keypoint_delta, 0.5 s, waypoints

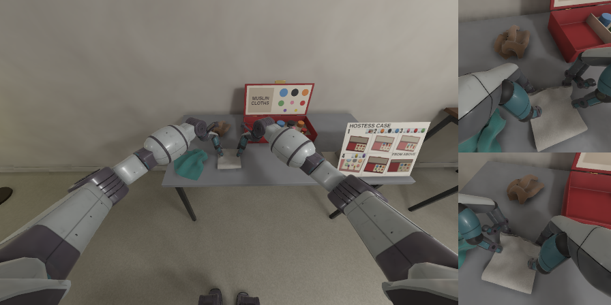R 58 692 627, -43 83 -36, 0 40 92, 12, tips 21 35 153, 23 81 155, 9 54 93. L -48 698 637, 45 82 -36, 1 -41 -91, 13, tips 22 -34 153, 23 -82 155, 9 -55 93. Base. Head 0 48. Camera 732, 0 74 67, 100 0 0

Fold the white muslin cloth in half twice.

R511477528499498495499502503t500500500i500500500m500500500 L489476527500499496500503505t500499499i500500500m500501500 B500500500 E500500
